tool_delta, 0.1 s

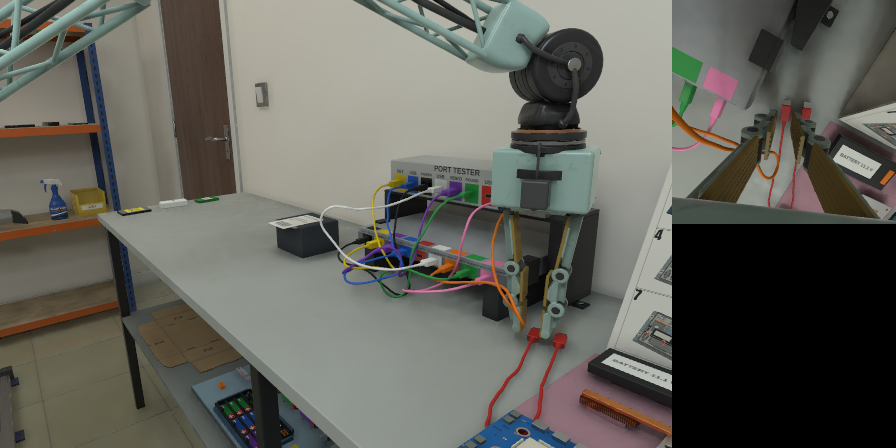R 273 303 610, 0 100 0, 83 0 -56, 24. Camera 343, -1 25 97, 100 4 0

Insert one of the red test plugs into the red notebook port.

R500500504
